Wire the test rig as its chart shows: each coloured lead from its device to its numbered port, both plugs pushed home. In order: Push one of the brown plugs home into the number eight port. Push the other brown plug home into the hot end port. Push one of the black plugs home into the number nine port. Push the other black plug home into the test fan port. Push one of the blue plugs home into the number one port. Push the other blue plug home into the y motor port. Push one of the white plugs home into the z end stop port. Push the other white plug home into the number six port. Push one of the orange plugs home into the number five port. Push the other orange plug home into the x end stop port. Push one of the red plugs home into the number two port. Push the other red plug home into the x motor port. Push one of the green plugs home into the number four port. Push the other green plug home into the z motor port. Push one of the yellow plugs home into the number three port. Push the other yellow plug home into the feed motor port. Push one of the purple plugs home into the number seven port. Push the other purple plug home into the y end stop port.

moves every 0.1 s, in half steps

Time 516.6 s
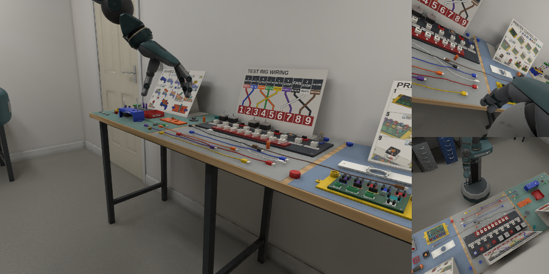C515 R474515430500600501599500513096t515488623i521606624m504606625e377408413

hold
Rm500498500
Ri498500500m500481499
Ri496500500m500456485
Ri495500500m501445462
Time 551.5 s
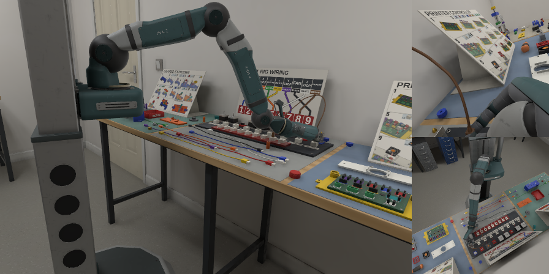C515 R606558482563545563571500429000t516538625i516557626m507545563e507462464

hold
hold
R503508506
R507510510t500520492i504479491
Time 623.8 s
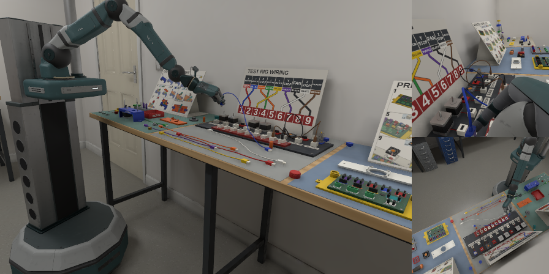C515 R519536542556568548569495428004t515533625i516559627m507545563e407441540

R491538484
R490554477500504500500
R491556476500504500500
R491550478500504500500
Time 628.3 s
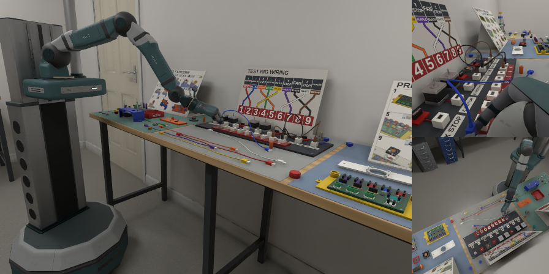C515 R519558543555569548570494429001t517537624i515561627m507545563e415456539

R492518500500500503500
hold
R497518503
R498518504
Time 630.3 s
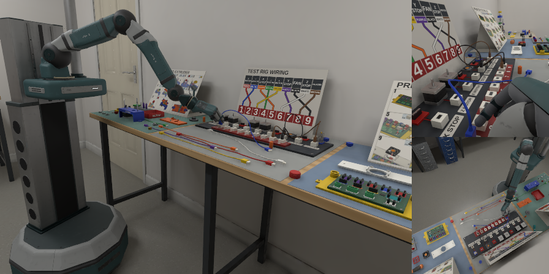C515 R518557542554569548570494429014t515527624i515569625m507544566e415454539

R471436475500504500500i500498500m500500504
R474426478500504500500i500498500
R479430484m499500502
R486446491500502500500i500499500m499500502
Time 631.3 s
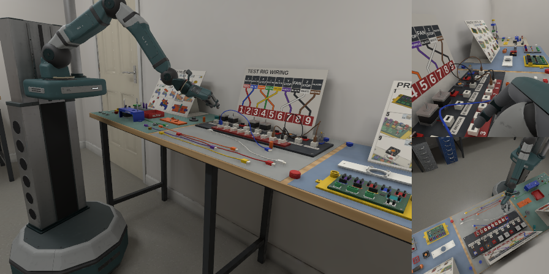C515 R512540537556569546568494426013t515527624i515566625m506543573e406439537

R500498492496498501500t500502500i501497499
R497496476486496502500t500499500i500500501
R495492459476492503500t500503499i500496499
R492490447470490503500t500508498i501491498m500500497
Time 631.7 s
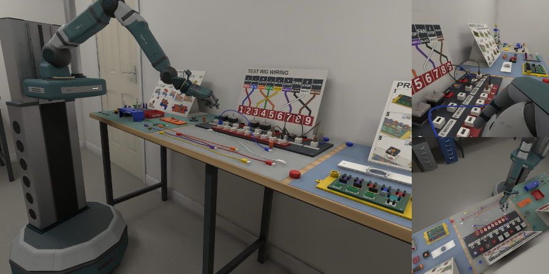C515 R511539531553575539570487430010t516529623i516564625m506543574e405439536

R492488442466488504500t500499501i500501500m500500501
R493490436464488506500m500500501
R491488435463488507500
R491490435464488509500
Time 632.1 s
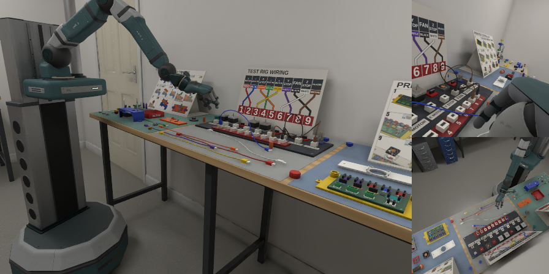C515 R509537518547585523577473442012t515528625i516566625m506543574e403437531

R491490437464488509500
R491492440467488509500
R492492450471490507500
R493492460477492505500
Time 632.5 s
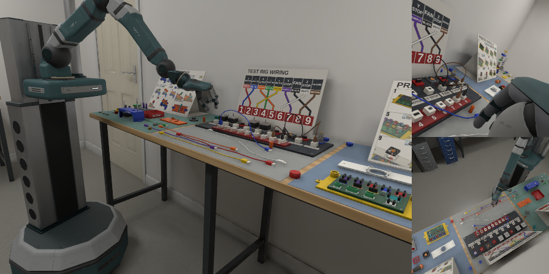C515 R508536507542590509582467454012t515527625i516566625m506543574e401436528

R495496474486496502500
R499498487494498503500
hold
R500500500500500500500
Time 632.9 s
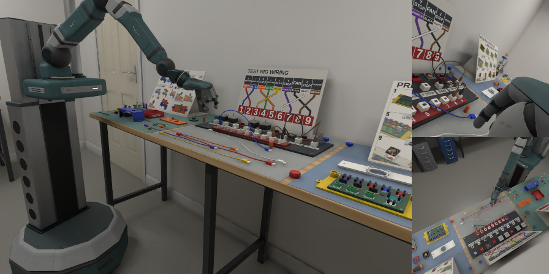C515 R508535504540591504584465458012t515527625i516566625m506543574e401436527

hold
hold
B503500501
B513500503
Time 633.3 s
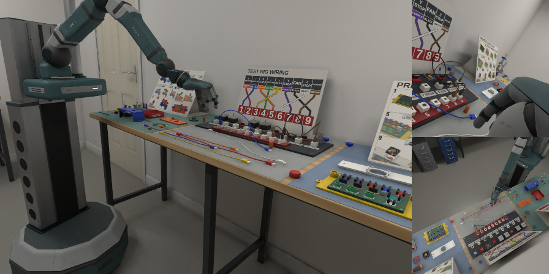C515 R508535504541591504584465458012t515527625i516566625m506543574e401436526

R501500499 B528500507
B543500510
B554501513
B561501516
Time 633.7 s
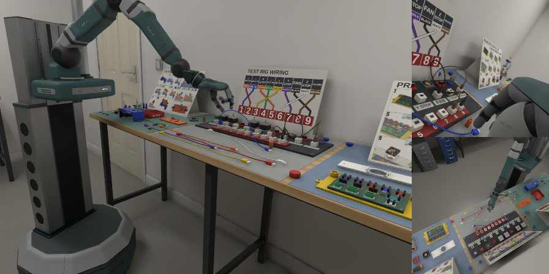C515 R526535502540591506585465461012t515527625i516566625m506543574e416436522

B564501516
B564501515
B559501515
B550500513
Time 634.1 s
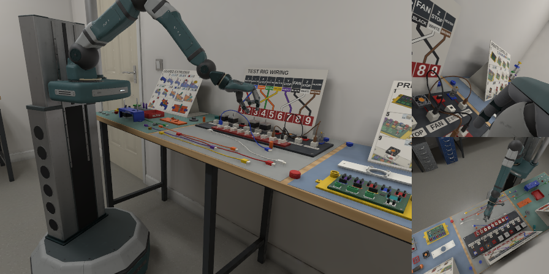C515 R551536500540591507587465465012t515527625i516566625m506543574e440436514

B537500509
B523500506
hold
hold
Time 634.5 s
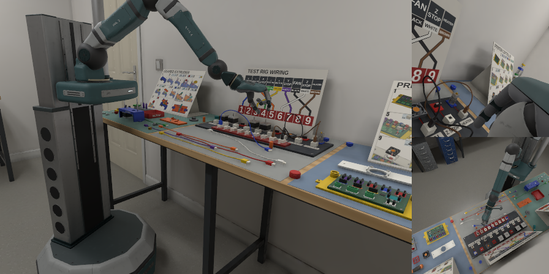C515 R559536499540591508587465466012t515527625i516566625m506543574e450436511

hold
hold
hold
R500500494491496502500
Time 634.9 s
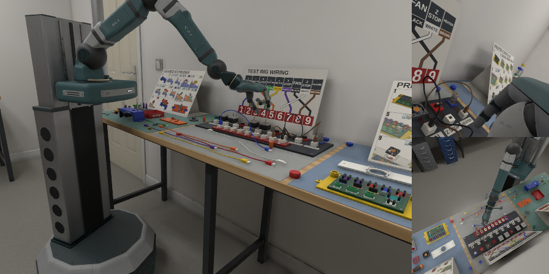C515 R558536499540591508587465466012t515527625i516566625m506543574e450436512

R500498489483490502500
R502500485474486505500
R502500482470484506500
R502500479469482507500
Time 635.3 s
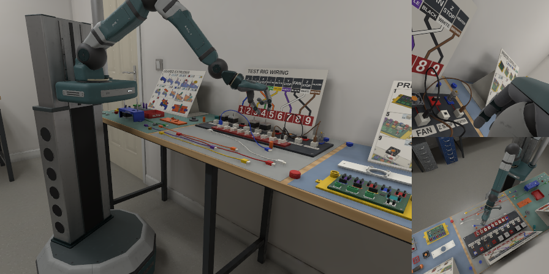C515 R558535495537593494591463482012t515527625i516566625m506543574e450436511

R502498479467482506500
R502500479467482506500
R502500479467482506500
R501502477467482509500
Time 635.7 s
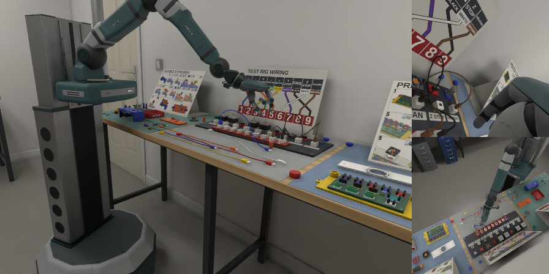C515 R559535490535591477593465503012t515527625i516566625m506543574e450436510

R501502477467482509500
R501502477467482506500
R502500479467482506500
R502500479467482509500
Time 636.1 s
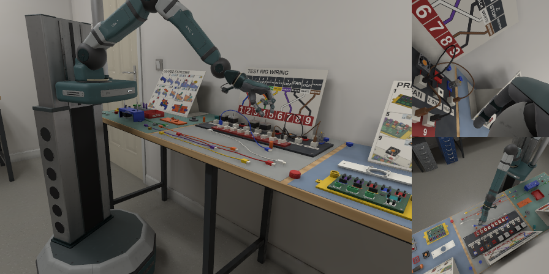C515 R559536486535586463594471520012t515527625i516566625m506543574e451437509

R499502479467482509500
R499508479466482507500
R501514477467482506500
R502526476467482509500
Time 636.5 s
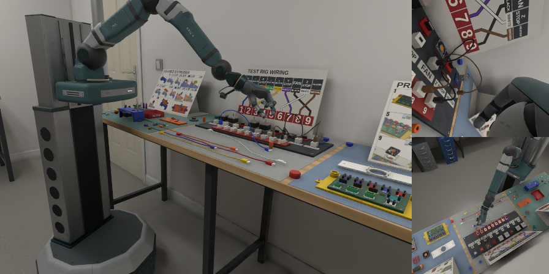C515 R560537480537576447590484540012t515527625i516566625m506543574e452439508

R501540477467482509500
R501560480471484507500
R499574482476486506500
R499572487481490504500
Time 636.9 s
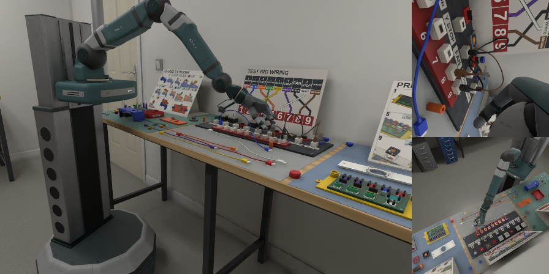C515 R560549476540566437586498551012t515527625i516566625m506543574e456447506

R499558493489494502500
R500530497
hold
R500500500500500500500
hold
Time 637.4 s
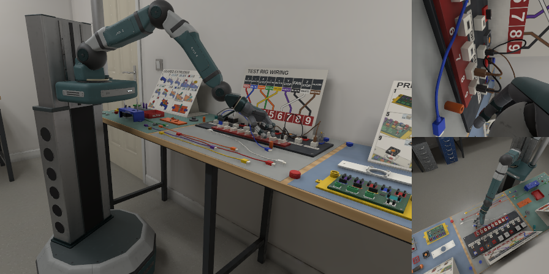C515 R560555475541564435585500553012t515527625i516566625m506543574e459452505

hold
hold
R496528501t500499500i500501500
R493554501
R494566500
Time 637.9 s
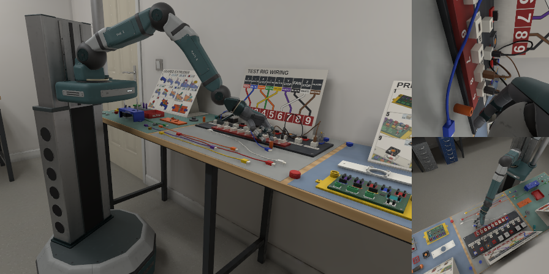C515 R559560475540565435585500553013t515527625i516566625m506543574e461455505

R497554500
R499534501
hold
hold
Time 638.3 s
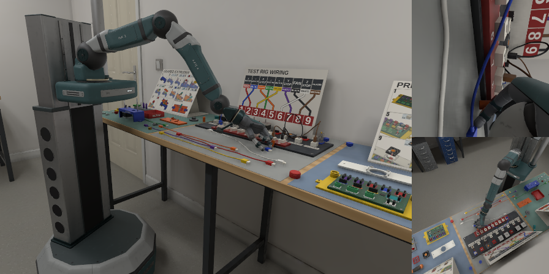C515 R559567475541564435585500553013t514526625i515566625m506543574e463461504

R500504500i500501500
Ri499502500
hold
Rt501506500i500497500
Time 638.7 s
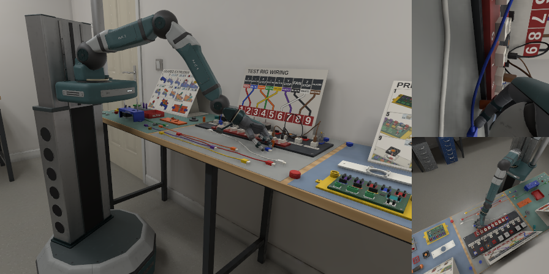C515 R559567475541564435585500553014t514527624i515567625m506543574e463461504

hold
Ri500495500
Rt501506500i500495500
Rt501505500i501494500
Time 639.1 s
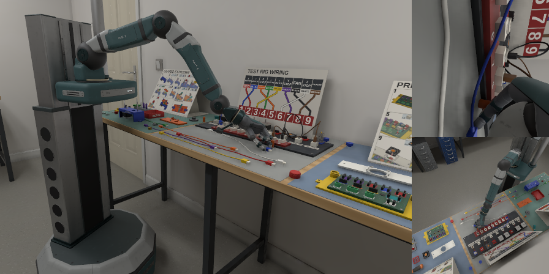C515 R559567475541564435585500553007t514532625i515565626m506543574e463461504

Rt501505500i501493500
Rt501506500i501492500
Rt501504498i501494498
Rt501510496i502488495m500500498
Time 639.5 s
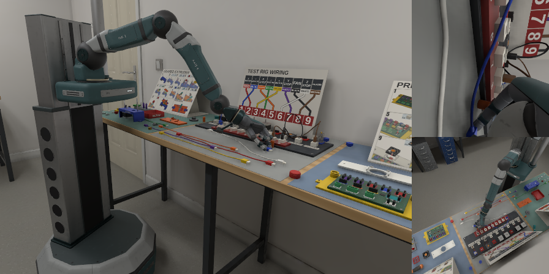C515 R559567475541564435585499553003t514535625i515562627m506543574e463461504

Rt502516494i503482493m500500497
R497500500t502517494i503481493m500500497
R497480500m500500497
R499454499501502501500m500500497
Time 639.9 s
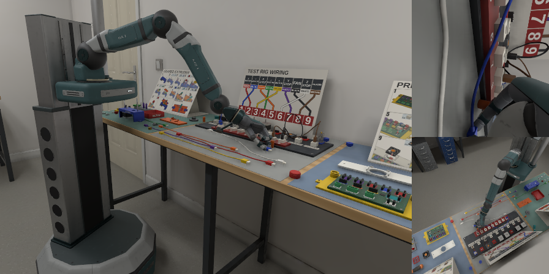C515 R559566475541564435585500553002t515536624i515561626m507544571e462459504

R500426497509506498500t502512496i502488496m500500497
R500414497516512496500t501508498i501492498m500500497
R500420497523516495500m500500497
R501434499527518494500m500500497
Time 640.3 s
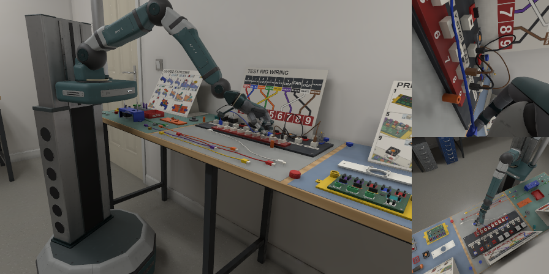C515 R559551475538570439588493547003t515535624i515561626m507544567e457448505

R501446499529520493500m500500497
R502450496529520493500
R502454496526518493500m500501498
R500458497523516495500
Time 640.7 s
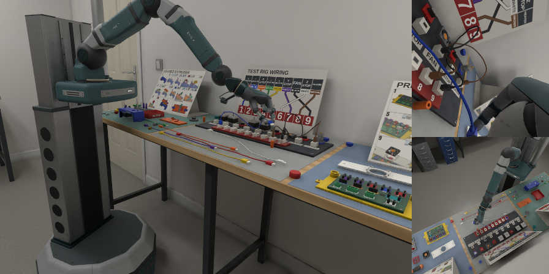C515 R559541475534579449593481532003t515535625i515561626m507544564e453442505

R500468497519512496500
R500476497513510496500
R500486497
R500494500501502499500
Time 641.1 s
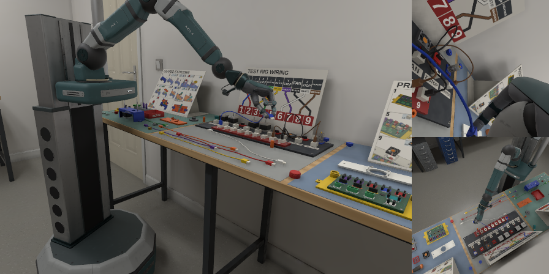C515 R559536475532583455594476523003t515535625i515561626m507545563e451439505

R500500500
hold
R500500500500500500500
R500500500
B497500500
B489500500
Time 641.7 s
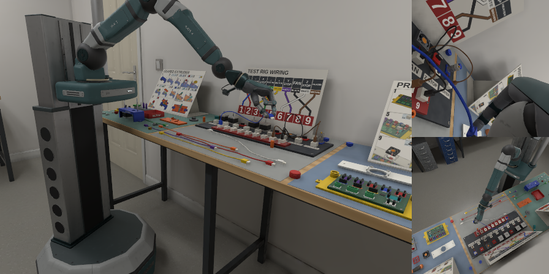C515 R559536475533583455594476523003t515535625i515561626m507545563e451439505

B477500500
B464500499
B453500499
B444500498
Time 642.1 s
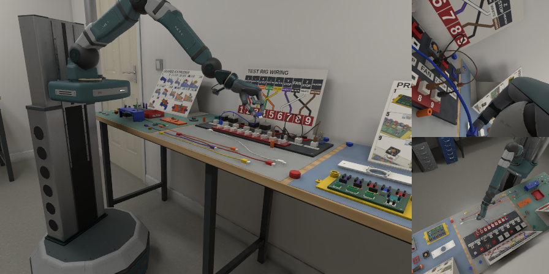C515 R547536480532583455594476523003t515535625i515561626m507545563e439439511

B438500499
B433500499
B431500499
B431500499
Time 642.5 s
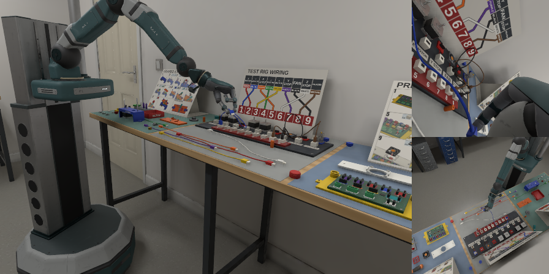C515 R522536490532583455594476523003t515535625i515561626m507545563e414439521

B434500500
B439500500
B447500500
B456500500
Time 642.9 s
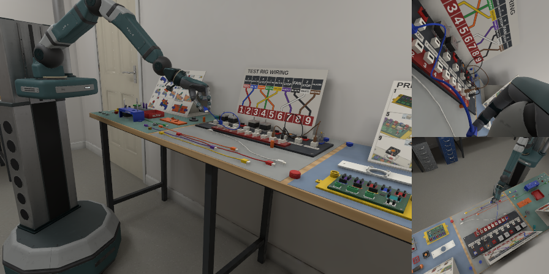C515 R499535500533583455594475523003t515535625i515561626m507545563e391439530

B467500500
B479500500
hold
hold
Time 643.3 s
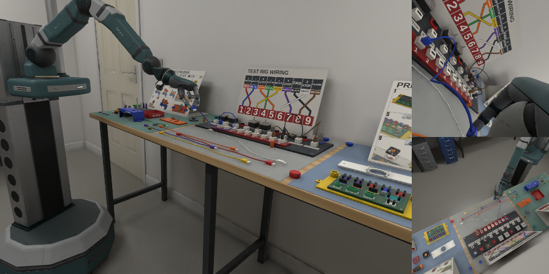C515 R490535503533583455594475523003t515535625i515561626m507545563e382439534

hold
hold
hold
hold
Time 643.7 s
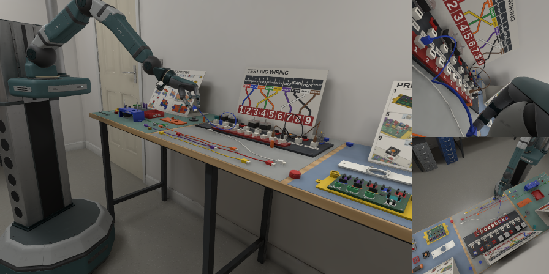C515 R490535503533583455594476523003t515535625i515561626m507545563e382439534

hold
hold
R499500499
R496500490506506497500
R491500478513512496500
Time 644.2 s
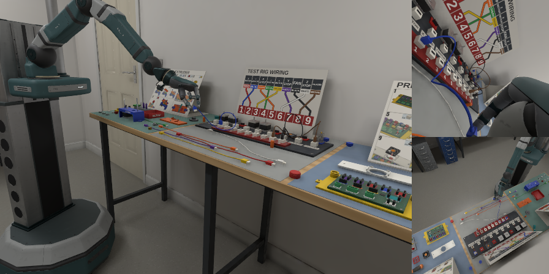C515 R490536503532584456594475521003t515535625i515561626m507545563e382439534

R486498470519518494500
R483498464521522494500
R482498460524524491500
R479500457524524491500
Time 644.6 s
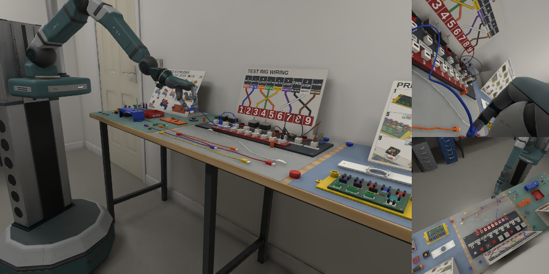C515 R487536496531588464595469503003t515535625i515561626m507545563e381438530

R479500457524524491500
R479498457524524491500
R482498460523524492500
R483498464520520492500
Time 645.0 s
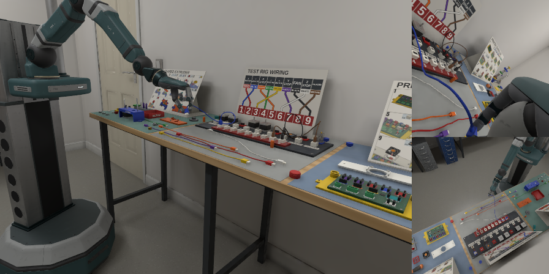C515 R483536488531592475592464482003t515535625i515561626m507545563e379438527

R487500471516516494500
R490500477512512495500
R493500487507508496500
hold
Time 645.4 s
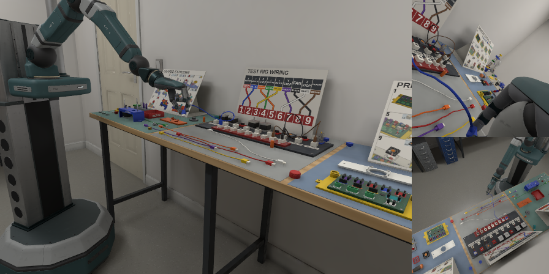C515 R481536484532593481588463470003t515535625i515561626m507545563e378438525

hold
hold
B500500504
B500500515
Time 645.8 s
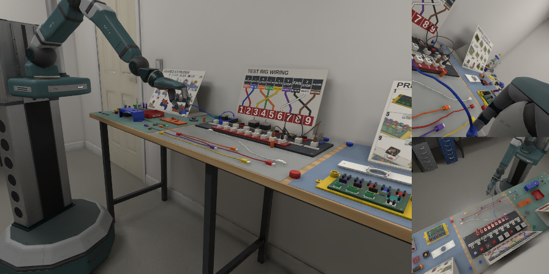C515 R482536485532593481588463470003t515535625i515561626m507545563e378437525

B500500533
R500500503 B500500550
R500500503 B500500563
R500500503 B500500570
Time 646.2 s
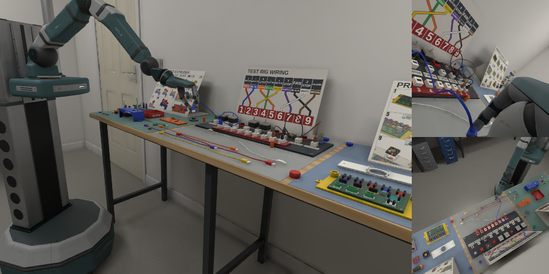C515 R490536512535593486591463483003t515535625i515561626m507545563e381437535

B500500573
B500500571
R500498500 B499500564
B499500553
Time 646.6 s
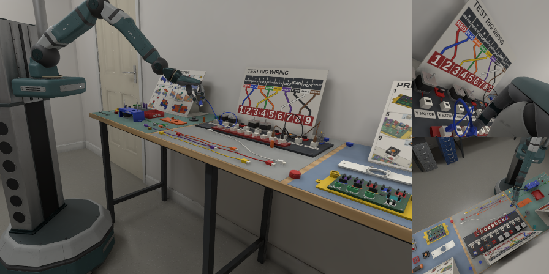C515 R495536550537593493593463501003t515535625i515561626m507545563e384437551

B500500539
R501500499 B500500522
R501502499
R499500496
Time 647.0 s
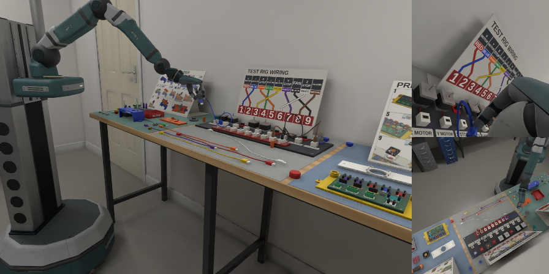C515 R495536560537593495593463507003t515535625i515561626m507545563e384438557

hold
hold
hold
hold
R495500480506508500500
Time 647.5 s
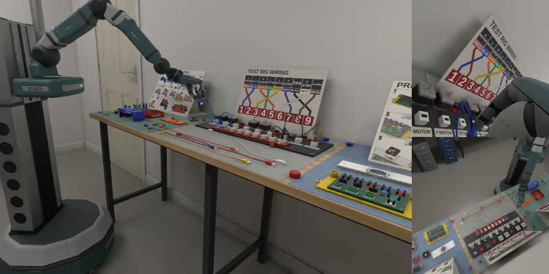C515 R495535560537593495593463506003t515535625i515561626m507545563e384437557

R490500460513514499500
R485500440520522498500
R483500431523526498500
R482500424523528498500
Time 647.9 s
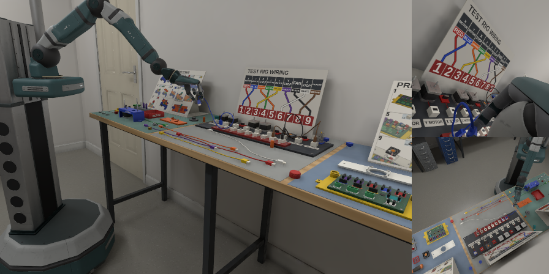C515 R493536549538593501592463489003t515535625i515561626m507545563e383436553

R480500423524528497500
R479500421524528497500
R478500420524530497500
R479500419523530495500
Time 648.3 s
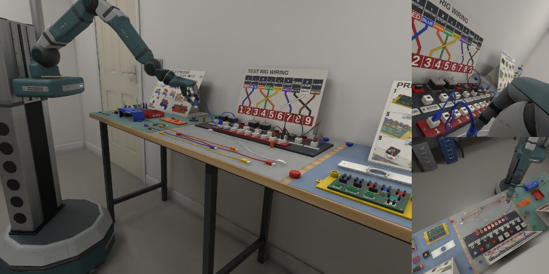C515 R489535534540591509587465464003t515535625i515561626m507545563e381435546

R480502420523528495500
R480502420524528494500
R478500420524530494500
R478500420523530492500
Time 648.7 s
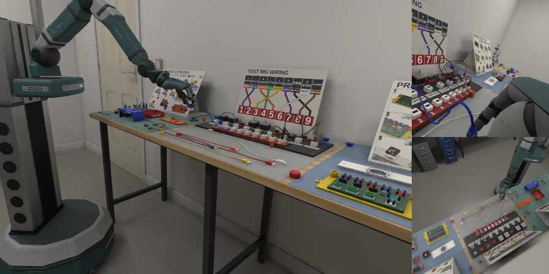C515 R486536519546587516576470442003t515535625i515561626m507545563e380435540

R478500420523528492500
R478504420523528492500
R478502420523528492500
R478502420523530490500
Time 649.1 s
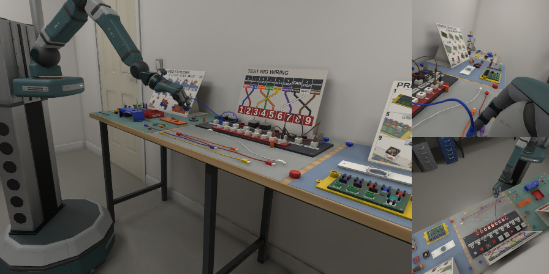C515 R482536503554582519561478424003t515535625i515561626m507545563e379436534

R478500420523530490500
R476502421522528488500
R476502421520528489500
R477502426520526489500
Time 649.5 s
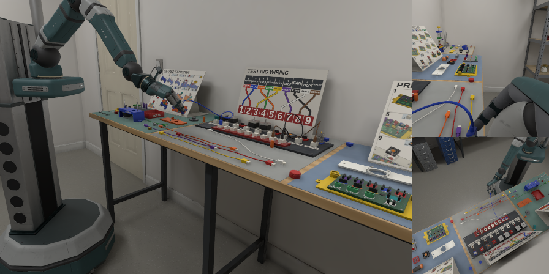C515 R479536489563575520544486412003t515535625i515561626m507545563e377437527

R480500431519524491500
R484500444516520491500
R488500457512514492500
R491502476504508496500
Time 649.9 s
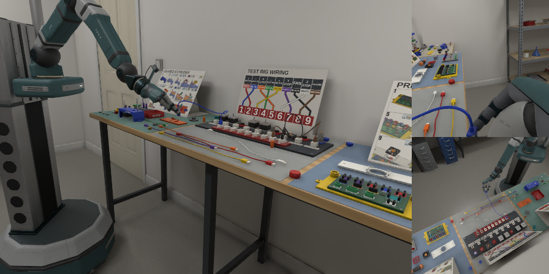C515 R476536476572567519528496404003t514535625i515561626m507545563e376439523

hold
hold
hold
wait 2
R500500503
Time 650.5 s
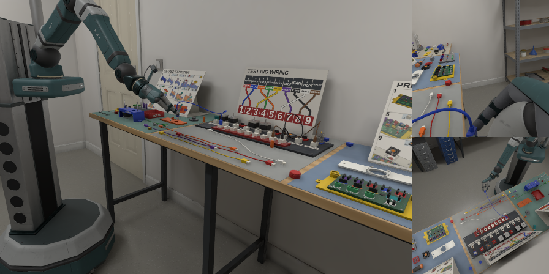C515 R475536475572567518527496404003t514535625i515561626m507545563e376439522

hold
hold
hold
B500500504
B500500515
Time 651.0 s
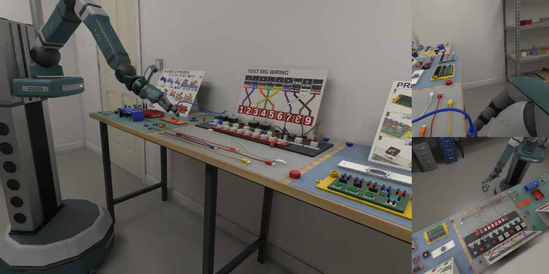C515 R475536475572567518528496404003t514535625i515561626m507545563e376439523

B500500531
R500500503 B500500547
R500500503 B500500560
R500500503 B500500569
